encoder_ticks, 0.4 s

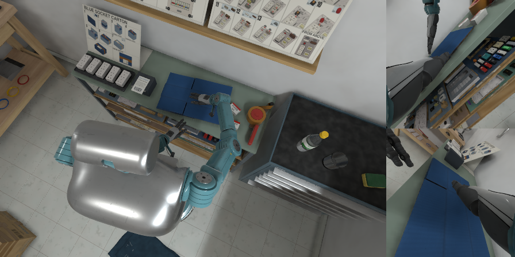R joints 48 18 -45 55 70 -59 -53, 551 -130 893, 0 0 -100, 42 91 0, 30, tips 56 104 74, 27 144 97, 4 154 102. L joints 6 11 -61 108 -26 -71 52, 322 -22 872, 12 -3 -99, -96 24 -13, 30, tips 55 -104 74, 27 -143 97, 4 -154 102. Torso joints 431. Base. Camera -14 -236 2072, 32 10 -94, 27 -96 -1
2591,2258,1535,2677,2849,1380,1448,30,56,104,74,27,144,97,4,154,102,2117,2168,1355,3274,1757,1246,2635,30,55,-104,74,27,-143,97,4,-154,102,431,0,0,2048

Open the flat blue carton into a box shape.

2586,2201,1548,2530,2873,1435,1330,30,56,104,74,27,143,97,4,154,102,2108,2171,1352,3144,1637,1410,2745,30,55,-104,74,26,-143,97,4,-154,102,431,0,0,2048
